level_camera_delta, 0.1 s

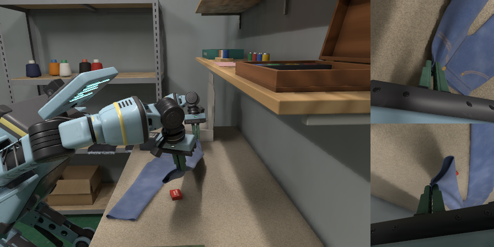R -18 367 795, 14 93 33, -92 1 38, 4. L 55 458 1369, 8 93 -35, -98 0 -22, 7. Base. Camera 561, 0 27 96, 100 1 0

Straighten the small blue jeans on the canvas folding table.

R482492504499493499498 L489497502501513500501
